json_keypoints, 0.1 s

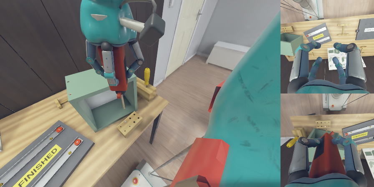R 301 -154 335, 7 1 -100, 71 70 6, 34, tips 0 -25 120, 24 0 120, 0 23 122, -24 0 122. L 341 292 522, -1 0 -100, -66 75 1, 48, tips 0 31 123, 31 0 123, 0 -30 123, -30 0 123. Base. Head -46 46. Camera 132 -58 462, 48 -50 -72, -72 -70 0
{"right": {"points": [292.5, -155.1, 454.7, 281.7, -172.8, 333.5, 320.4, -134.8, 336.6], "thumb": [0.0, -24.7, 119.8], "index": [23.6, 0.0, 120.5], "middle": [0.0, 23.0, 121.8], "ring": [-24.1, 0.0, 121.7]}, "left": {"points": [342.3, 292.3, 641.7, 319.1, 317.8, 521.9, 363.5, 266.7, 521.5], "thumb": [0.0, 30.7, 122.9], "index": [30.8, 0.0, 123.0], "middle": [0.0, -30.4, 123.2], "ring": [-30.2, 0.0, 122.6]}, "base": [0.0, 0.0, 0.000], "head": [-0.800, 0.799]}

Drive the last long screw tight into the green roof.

{"right": {"points": [294.0, -150.6, 402.4, 287.9, -161.7, 281.5, 318.9, -137.5, 284.1], "thumb": [0.0, 16.0, 88.8], "index": [-24.5, 0.0, 71.7], "middle": [0.0, -25.9, 68.7], "ring": [25.9, 0.0, 68.1]}, "left": {"points": [342.3, 292.1, 641.5, 319.0, 317.6, 521.7, 363.6, 266.4, 521.4], "thumb": [0.0, 31.3, 122.9], "index": [30.9, 0.0, 123.0], "middle": [0.0, -31.1, 123.1], "ring": [-31.3, 0.0, 122.7]}, "head": [-0.799, 0.799]}
